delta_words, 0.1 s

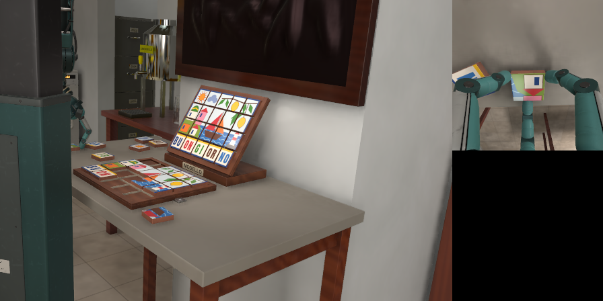R -499 378 1449, 1 100 0, -99 1 -16, 57, tips 0 -38 153, 33 19 152, -30 17 152. Base. Camera 1195, 2 24 97, 100 -6 0

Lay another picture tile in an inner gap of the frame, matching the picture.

R up 1 close 16t500512497i486492496m511494496 B500500500
